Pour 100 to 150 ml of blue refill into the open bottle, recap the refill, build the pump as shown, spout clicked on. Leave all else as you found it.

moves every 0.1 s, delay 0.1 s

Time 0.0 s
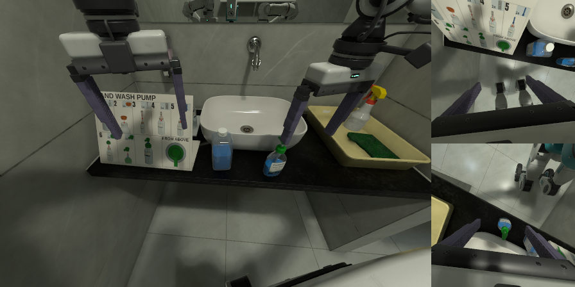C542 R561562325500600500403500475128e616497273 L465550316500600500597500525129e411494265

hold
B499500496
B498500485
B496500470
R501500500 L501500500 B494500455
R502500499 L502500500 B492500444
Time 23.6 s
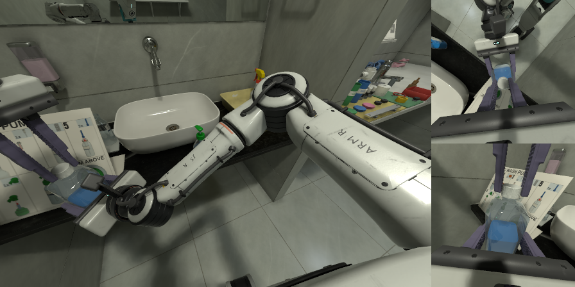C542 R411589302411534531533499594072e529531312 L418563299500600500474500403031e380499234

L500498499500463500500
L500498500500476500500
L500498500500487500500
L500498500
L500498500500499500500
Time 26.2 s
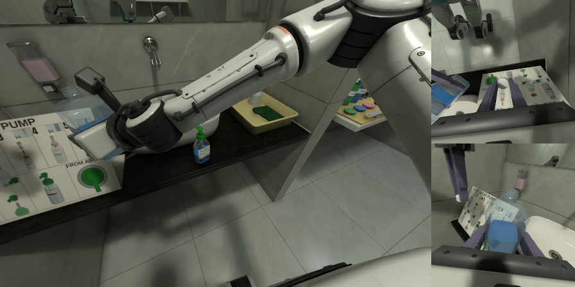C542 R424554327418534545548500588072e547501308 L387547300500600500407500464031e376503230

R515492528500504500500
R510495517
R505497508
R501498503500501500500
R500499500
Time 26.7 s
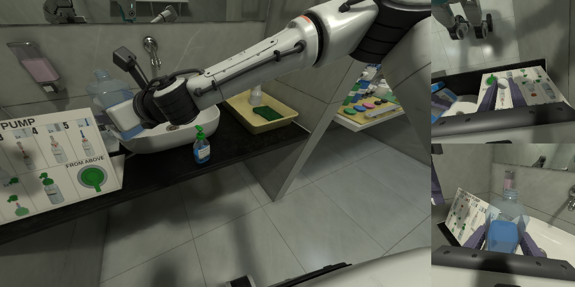C542 R431550340420534549552500585072e555500308 L387547300500600500407500464031e376503230

hold
hold
hold
B503500501
B513500503
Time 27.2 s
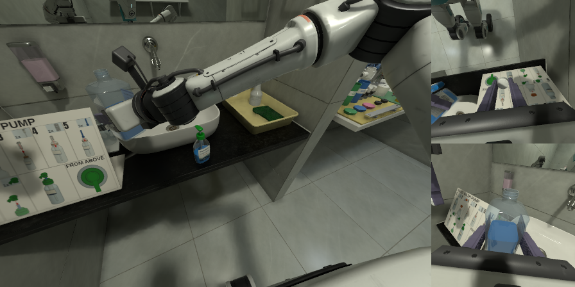C542 R431550340420534550553500585072e554500308 L387547300500600500407500464031e376503230

B527500506
B540500509
B549501511
B556501513
L500500500 B559501514
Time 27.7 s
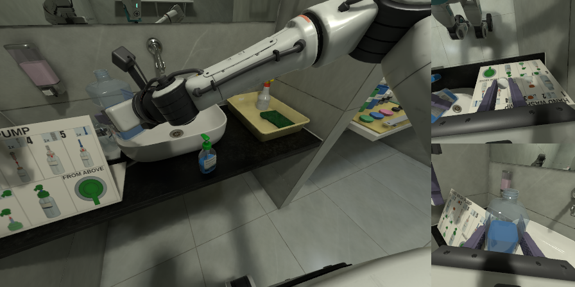C541 R430550340420534550553500585072e554500308 L387547300500600500407500464031e376503230

B559501514
B556500513
B549500511
B539500509
B527501506
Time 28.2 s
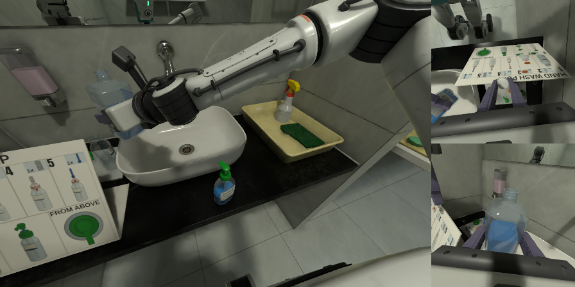C542 R431551340420534550553500585072e554500307 L387547300500600500407500464031e376503229

B513500503
hold
hold
hold
hold
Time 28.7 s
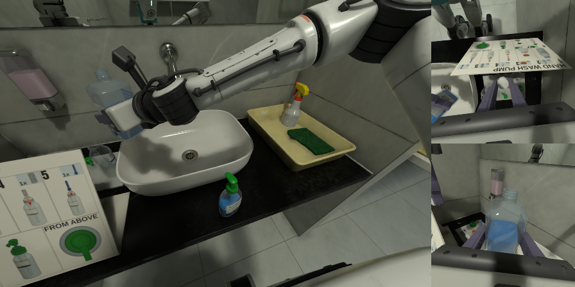C541 R430550340420534550553500585072e554500308 L387547300500600500407500464031e376503230

hold
hold
R496500503502498499500
R490502508505496497500
R484504514508493495500
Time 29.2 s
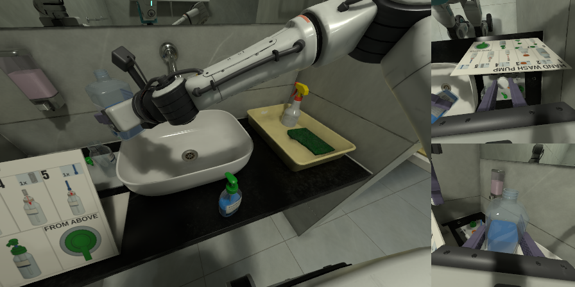C542 R430550340420534550553500585072e554500308 L387547300500600500407500464031e376503230

R479505518512491494500
R478506520515491493500
R479507519517492493500
R480505517518492493500
R482506515518493493500
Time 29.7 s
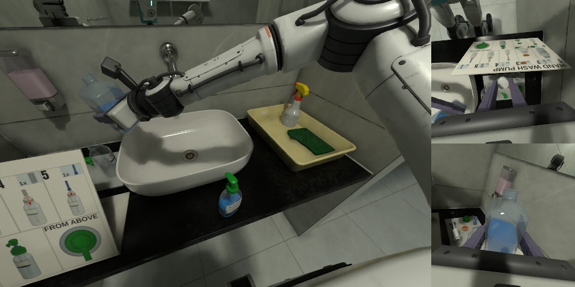C542 R420554349417533545539476589072e544503308 L387547300500600500407500464031e376503230

R483505515519493494500
R483507514519493494500
R484507514519494495500
R485508512520494495500
R485508511520494496500
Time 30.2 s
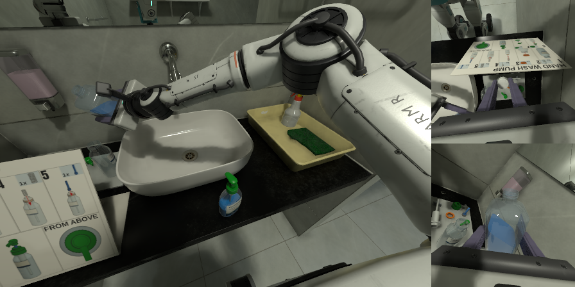C542 R409558359414527544520440577072e534513309 L387547300500600500407500464031e376503230

R486509510520494496500
R486510509520494497500
R487510508520495498500
R489511507519496498500
R490510505518496498500
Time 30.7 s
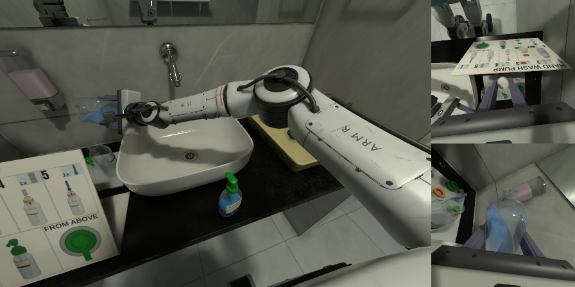C542 R401564364411517542507414550072e529530311 L387547300500600500407500464031e376503230

R493508503513497499500
R497505502508499499500
R499501501
R499499500502500500500
hold
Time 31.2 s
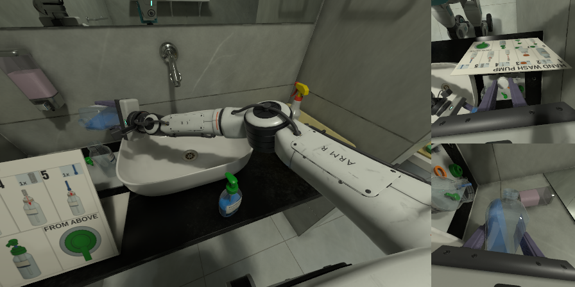C542 R397568366410511542503405531072e526543311 L387547300500600500407500464031e376503230

hold
hold
hold
R501499499
R501498499
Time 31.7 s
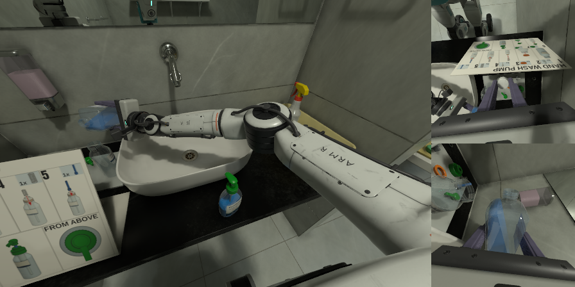C542 R397568366410510542503405530072e526544311 L387547300500600500407500464031e376503230

hold
hold
hold
R500499499502500500500
R500500498505500500500
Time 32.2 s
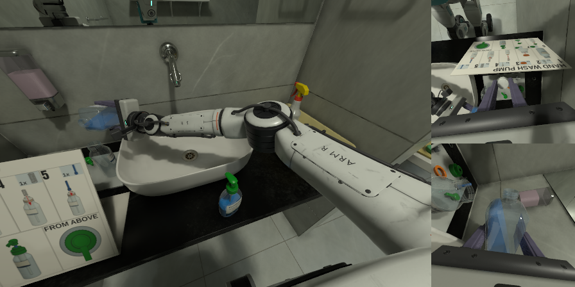C542 R397568366410510542503405530072e526543311 L387547300500600500407500464031e376503230

R500500496509500499500
R500498495512500499500
R500497496513500499500
R500497497513500499500
R500497497511499499500
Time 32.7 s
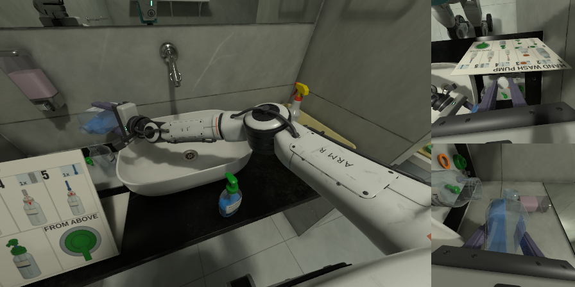C542 R397567364410503543502401511072e526544311 L387547300500600500407500464031e376503230

R500497497509500499500
R500496499507500499500
R499496499506500499500
R500496500505500500500
R500497499505500500500
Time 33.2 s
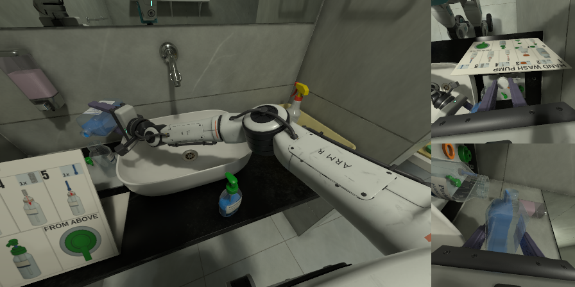C542 R397566363410499543500400496072e526545310 L387547300500600500407500464031e376503230

hold
R500498499502500500500
R500498499502500500500
R500498500
R500498500501500500500
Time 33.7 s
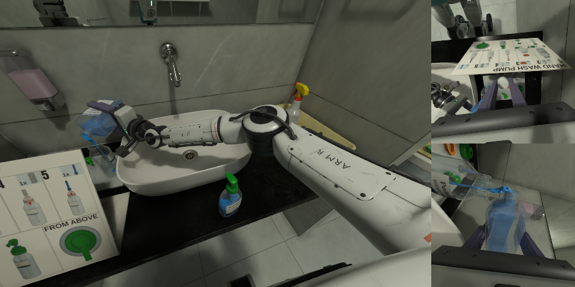C542 R397566363410496543499401490072e526545310 L387547300500600500407500464031e376503230

hold
R500498499501500500500
R500498499501500500500
R501498500501500500500
R501499500501500500500
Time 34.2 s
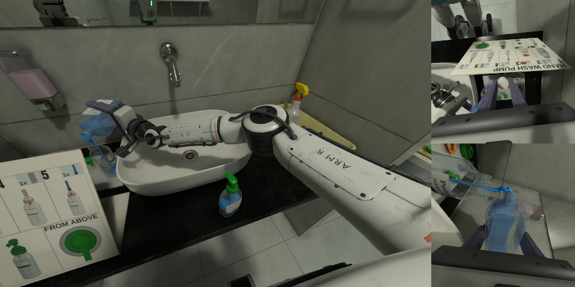C542 R397565363410496543499401488072e526545310 L387547300500600500407500464031e376503230

R500499500501500500500
R500499500501500500500
R500498499501500500500
R500498500501500500500
R500498500501500500500
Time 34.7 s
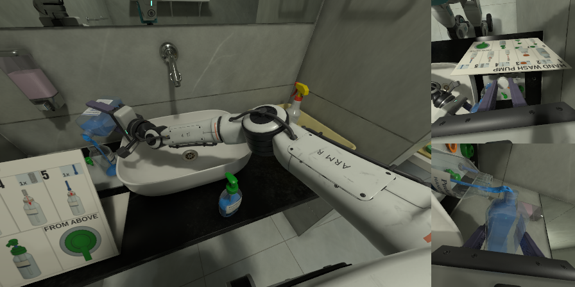C542 R397565363410495543499401486072e526545310 L387547300500600500407500464031e376503230

R500499499501500500500
hold
R500499500
hold
hold
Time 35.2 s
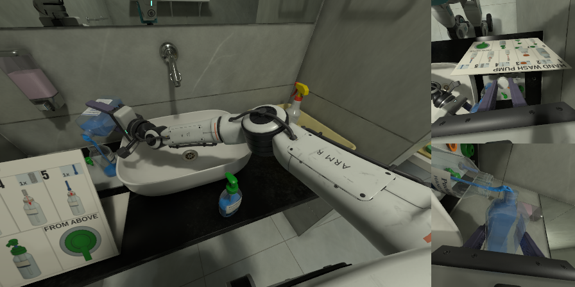C542 R397565363410494543499401485072e526545310 L387547300500600500407500464031e376503230

hold
hold
hold
hold
hold
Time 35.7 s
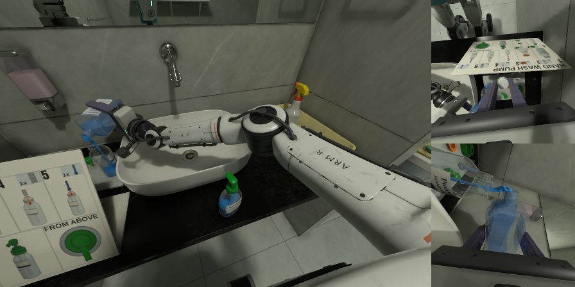C542 R397565363410494543499401485072e526545310 L387547300500600500407500464031e376503230

hold
hold
hold
hold
R500499500501500500500
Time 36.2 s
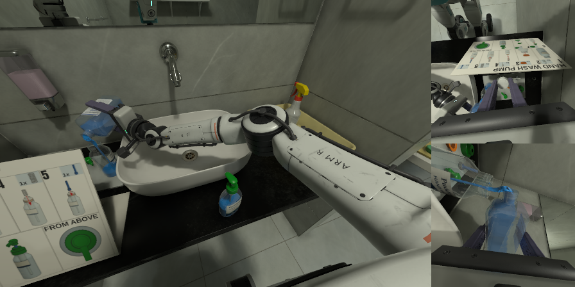C542 R397565363410494543499401485072e526545310 L387547300500600500407500464031e376503230

hold
hold
hold
hold
R500498499501500499500
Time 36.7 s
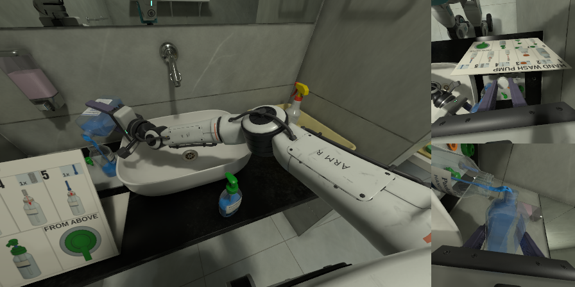C542 R397565363410494543499401484072e526545310 L387547300500600500407500464031e376503230

hold
hold
hold
R500499500501500500500
R500498500
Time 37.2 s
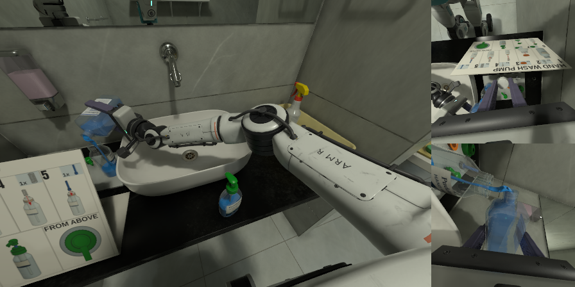C542 R397564362410494543498401483072e526545310 L387547300500600500407500464031e376503230

hold
hold
R500499499501500500500
hold
hold
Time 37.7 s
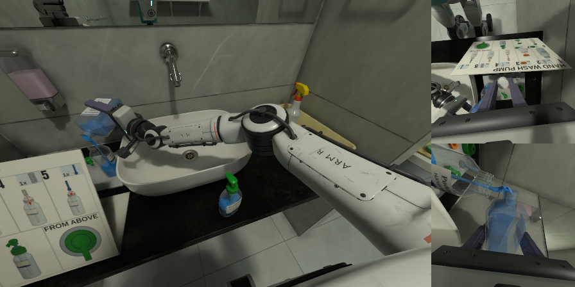C542 R397564362410494543498402482072e526545310 L387547300500600500407500464031e376503230

R500499500
hold
R500499500499500501500
R500501501496500501500
R501503501494500500500
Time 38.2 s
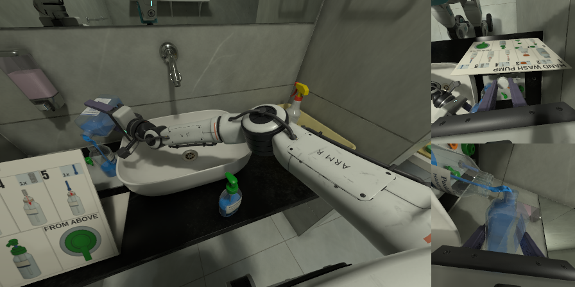C542 R397564362410493542499402482072e526545310 L387547300500600500407500464031e376503230

R501503502493500500500
R500502501494500501500
R500502501496500501500
R500501500498500500500
R500500500499500500500
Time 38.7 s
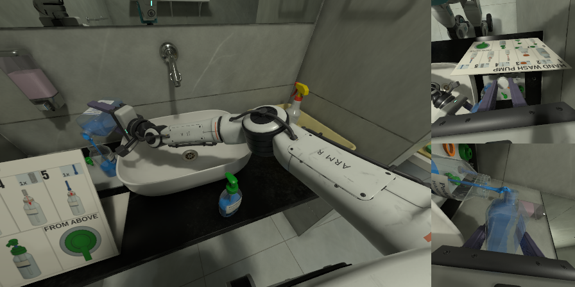C542 R397566363410497543500400493072e526545310 L387547300500600500407500464031e376503230

R500499500499500500500
hold
R500499500499500500500
hold
R501500500499500500500
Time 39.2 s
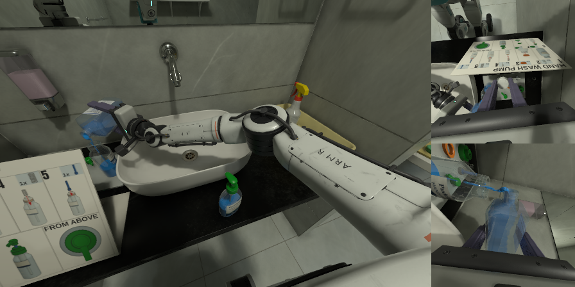C542 R397566363410498543500400495072e526545310 L387547300500600500407500464031e376503230

R501500500499500500500
R500500500499500500500
R500500500498500500500
R500500500
R500499500498500501500
